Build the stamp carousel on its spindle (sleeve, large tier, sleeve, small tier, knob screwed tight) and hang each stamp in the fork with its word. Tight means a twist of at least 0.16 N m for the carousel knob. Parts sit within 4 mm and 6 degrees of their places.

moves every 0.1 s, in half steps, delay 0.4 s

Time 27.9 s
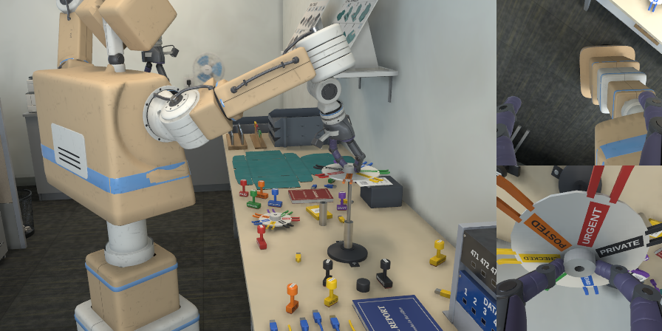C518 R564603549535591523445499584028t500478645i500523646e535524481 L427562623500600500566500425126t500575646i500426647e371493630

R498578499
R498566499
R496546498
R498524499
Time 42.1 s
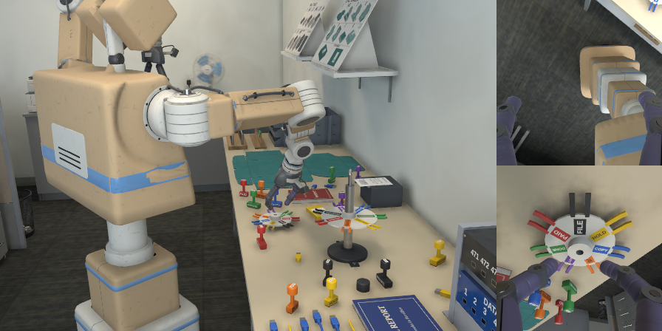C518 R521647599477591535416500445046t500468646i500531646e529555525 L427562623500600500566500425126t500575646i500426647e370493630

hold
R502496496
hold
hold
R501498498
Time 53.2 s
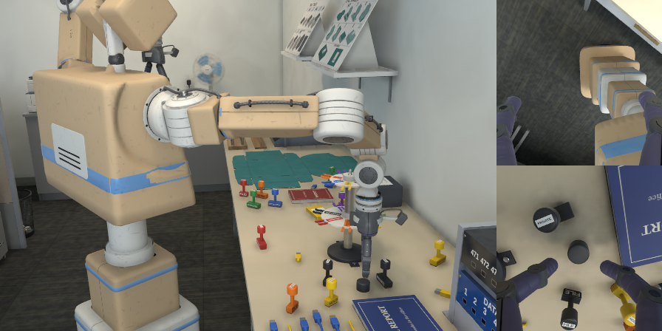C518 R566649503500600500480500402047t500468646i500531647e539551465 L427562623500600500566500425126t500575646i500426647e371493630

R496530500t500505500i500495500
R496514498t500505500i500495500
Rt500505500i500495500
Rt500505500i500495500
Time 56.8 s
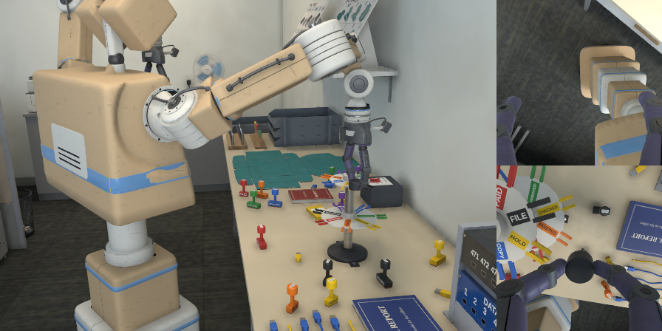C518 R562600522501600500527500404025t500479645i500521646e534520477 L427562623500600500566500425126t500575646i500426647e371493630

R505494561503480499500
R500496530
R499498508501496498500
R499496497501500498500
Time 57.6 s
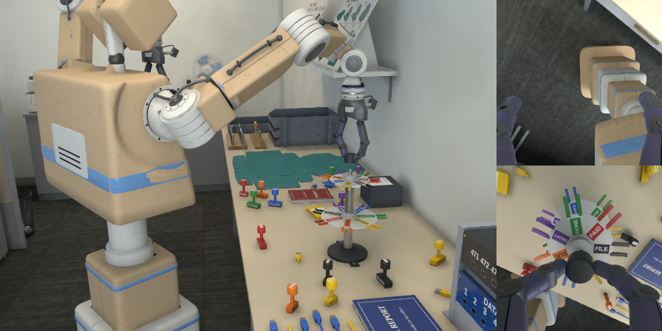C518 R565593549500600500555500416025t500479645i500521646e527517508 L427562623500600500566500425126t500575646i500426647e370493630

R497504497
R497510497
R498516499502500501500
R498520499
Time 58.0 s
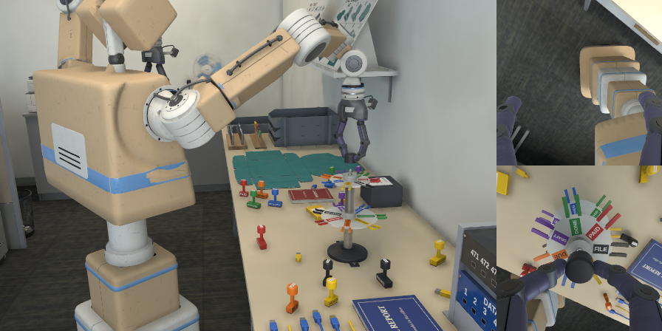C518 R565593549500600500555500416025t500479645i500521646e527517508 L427562623500600500566500425126t500575646i500426647e370493630

R497520497
R497518497
R496514498
R496510498
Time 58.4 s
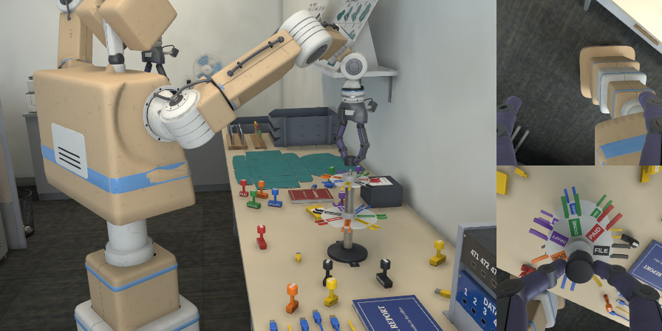C518 R565596549500600500555500416025t500479645i500521646e528518507 L427562623500600500566500425126t500575646i500426647e370493630

hold
R495500496
hold
hold
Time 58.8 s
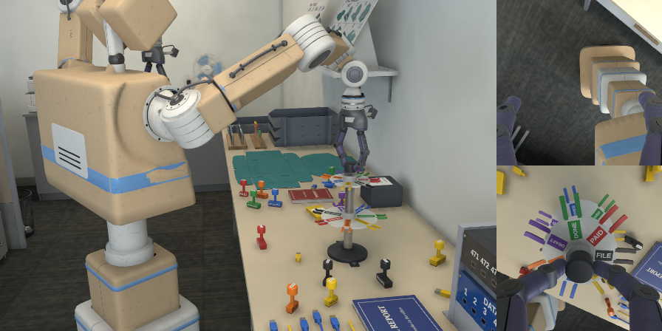C518 R565600549500600501555500416025t500479645i500521646e530520506 L427562623500600500566500425126t500575646i500426647e370493630

R495500496500546500500
R495500496500590500500
R495500496499610502500e505516509
R494500498499610502500
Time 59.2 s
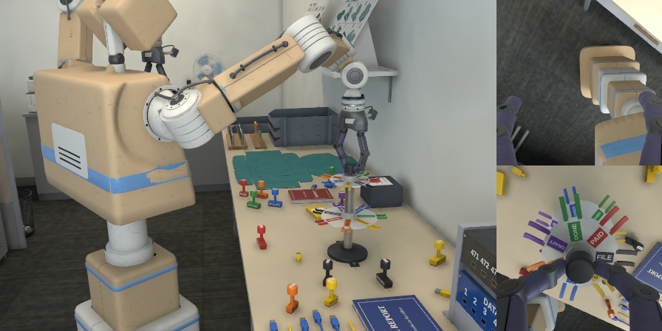C518 R565600549500600501555501416025t500480645i500521646e530520506 L427562623500600500566500425126t500575646i500426647e370493630

R494500498499610502500e501508509
R494500498502612501500e499498508
R494500500500614500500e497498507
R494500500499614502500
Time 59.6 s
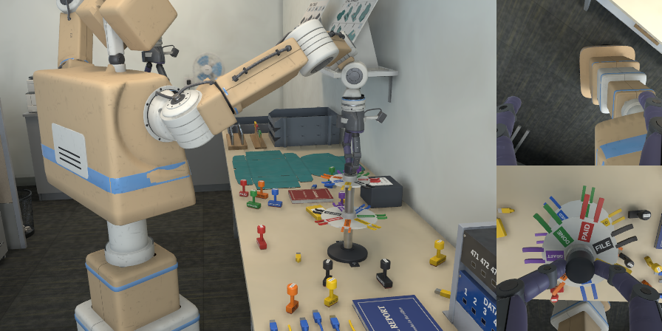C518 R565601549500600501498501400025t500480645i500521646e531522505 L427562623500600500566500425126t500575646i500426647e370493630

R494500500501612503500e501506509
R496500500501614503500e498500506
R495500502502612501500
R495500502500612500500e499504508
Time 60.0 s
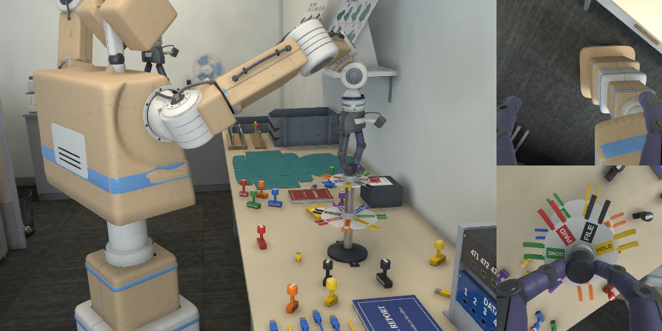C518 R565601549501600501433501425025t500480645i500521646e531522505 L427562623500600500566500425126t500575646i500426647e370493630

R495500502501614503500e498502510
R497500503501610503500e499502508
R497500503502612501500e501504507
R497500503500614500500e500504506
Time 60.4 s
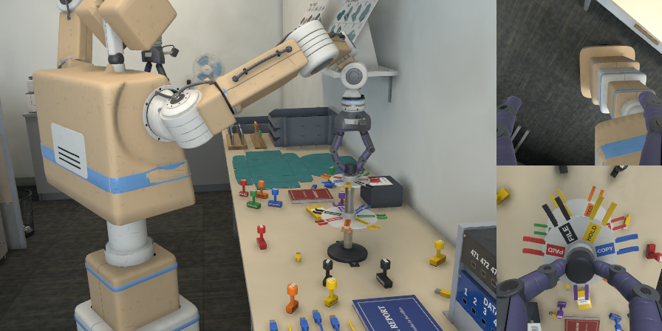C518 R565601549501600501400501506024t500480645i500521646e532523505 L427562623500600500566500425126t500575646i500426647e371493630

R497500501502612501500e501504507
R499500502502612501500e500502506
R499500502502614501500e498500506
R499500502502612501500
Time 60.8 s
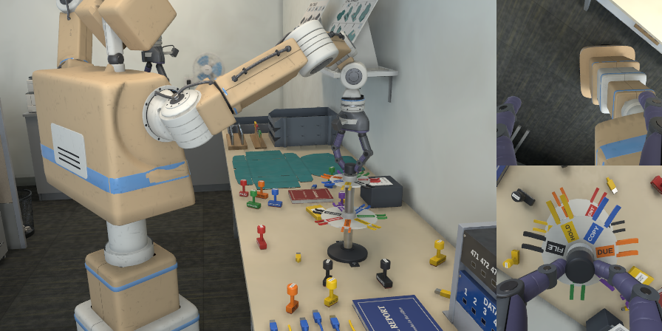C518 R565601549500600501428500569024t500480645i500521646e531523505 L427562623500600500566500425126t500575646i500426647e371493630

R500500500502614501500e502506505
R500500500502612501500e500500506
R500500500502614501500
R499500497502614501500e502504505
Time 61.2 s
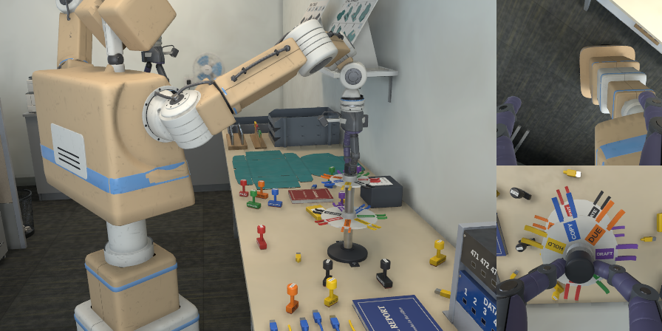C518 R564601549500600501509499600024t500479645i500520646e531522506 L427562623500600500566500425126t500575646i500426647e371493630

R499500497502612501500
R499500497500604500500
R499500497500570500500
R499500497500528500500
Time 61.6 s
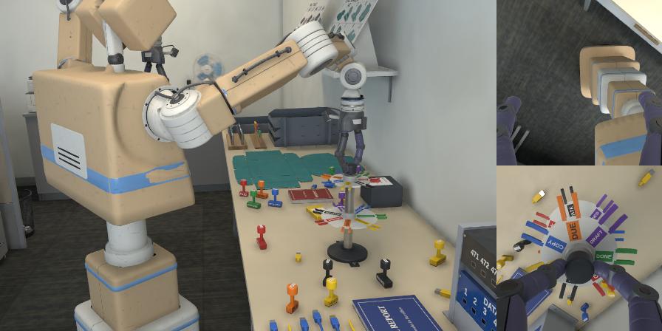C518 R564601549500600501571499571024t500479645i500520646e532523506 L427562623500600500566500425126t500575646i500426647e371493630

hold
hold
Rt500514495i500479491
Rt500505499i500492498
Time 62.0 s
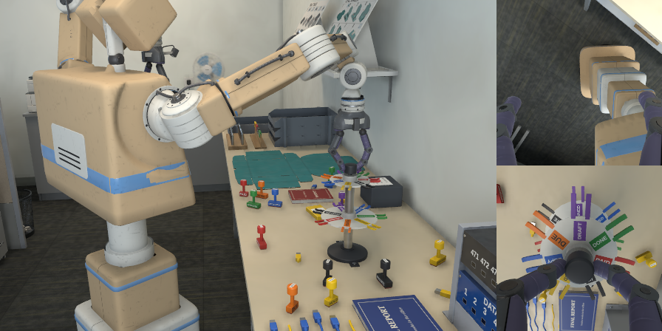C518 R565601549500600501599500511024t500479645i500520646e532525506 L427562623500600500566500425126t500575646i500426647e371493630

Rt500499500i500501500
Rt500497500i500503500
Rt500496500i500504500
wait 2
Rt500499500i500502500
Rt500499500
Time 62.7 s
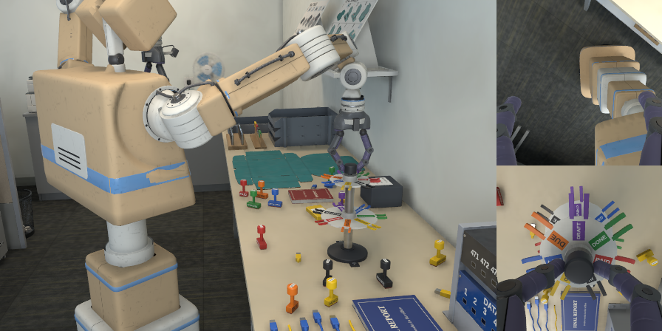C518 R565601549500600501600500508030t500476646i500523646e532525506 L427562623500600500566500425126t500575646i500426647e371493630

R497496497i500502500
R498496495500492500500t500499500
R497498497500454500500
R497498497500414500500e491484505
R496498498501394498500
R496498498501388498500
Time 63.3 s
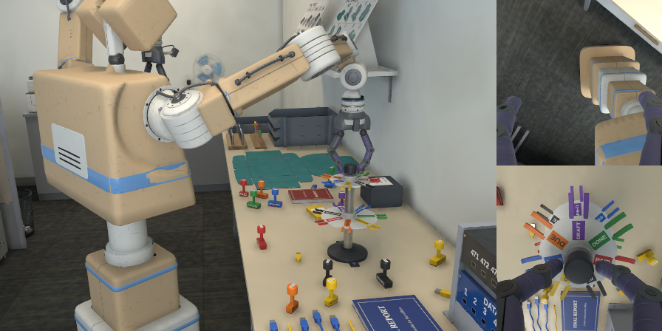C518 R565601549500600501600500508036t500473646i500526646e532525506 L427562623500600500566500425126t500575646i500426647e370493630

R496498498500388500500
R498496499498388499500
R498496499499388497500e495496507
R496498498501388498500
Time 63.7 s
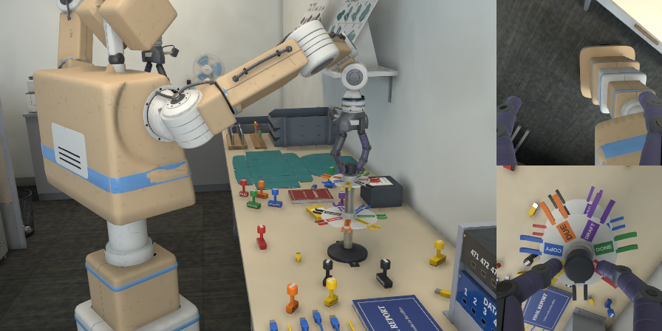C518 R565601549500600501583499556038t500473646i500527646e531522505 L427562623500600500566500425126t500575646i500426647e370493630

R497498497500386500500e501506503
R497498497500384500500
R496498498500386500500e500504506
R498496499499388497500
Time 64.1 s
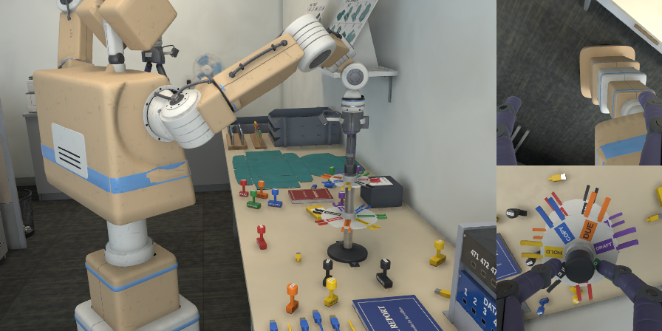C518 R565601549500600500517500599038t500473646i500527646e530520506 L427562623500600500566500425126t500575646i500426647e371493630

R498498499499386497500e500504506
R496498498501388498500
R497498497500388500500e500504504
R499496497498386499500e499506508
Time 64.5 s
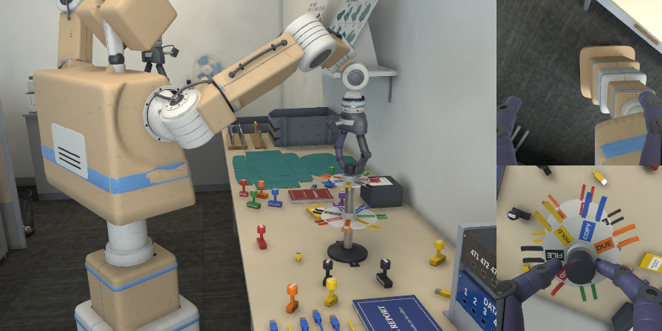C518 R565601549500600501440499580038t500473646i500527646e530520505 L427562623500600500566500425126t500575646i500426647e371493630

R498498499499388497500e501508507
R498498499501388498500
R496498498500386500500e500504504
R496496498500388500500
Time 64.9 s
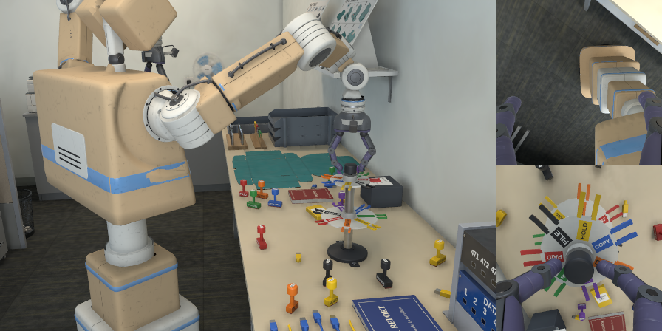C518 R565601549500600501401500511038t500473646i500527646e530519505 L427562623500600500566500425126t500575646i500426647e371493630

R497498497499388497500e502506505
R498496499501384498500
R497498497500386500500e500504504
R496496498501388498500e502504505
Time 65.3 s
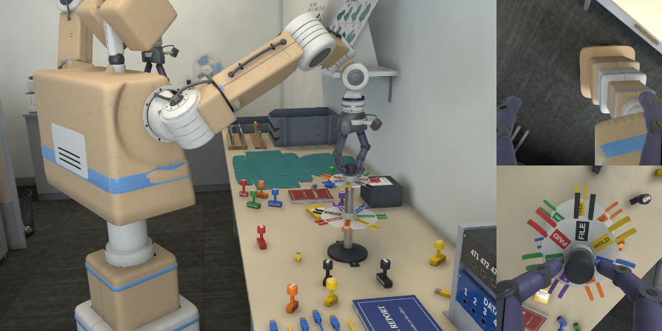C518 R565601549500600501424501435038t500473646i500527646e530520505 L427562623500600500566500425126t500575646i500426647e370493630

R497498497499386497500e502506505
R498498499499384497500e500504506
R498498499500386500500
R496498498500394500500
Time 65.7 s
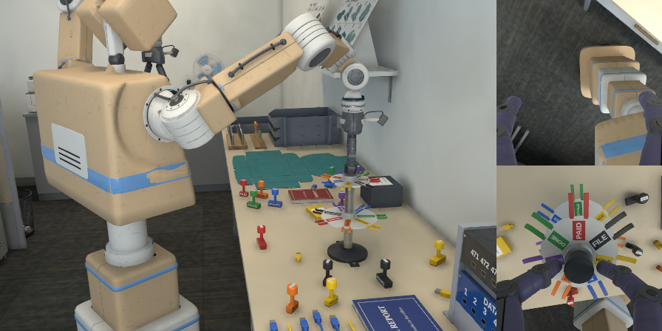C518 R565601549500600501494501400038t500473646i500527646e530519505 L427562623500600500566500425126t500575646i500426647e370493630

R496496498500434500500
R497496497500476500500
hold
R499498497t500504500i500496500
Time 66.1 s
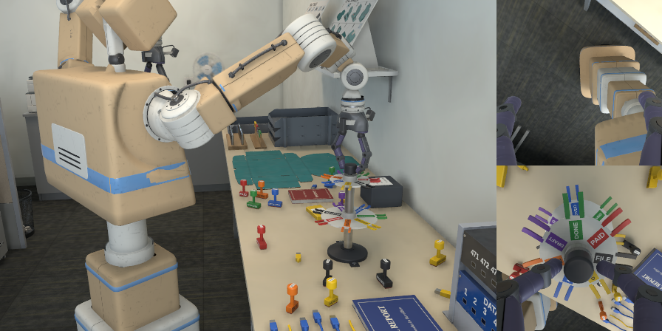C518 R565601549500600501569500428038t500473646i500527646e530519505 L427562623500600500566500425126t500575646i500426647e371493630

hold
Rt500504500i500496500
Rt500504500i500496500
Rt500504500i500496500
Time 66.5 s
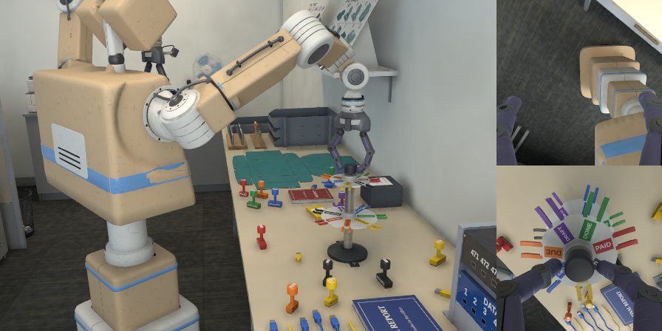C518 R565601549500600501587500451038t500473646i500527646e529518505 L427562623500600500566500425126t500575646i500426647e371493630

Rt500499500i500496500
Rt500503499i500496499
Rt500510496i500486495
Rt500518493i500477490
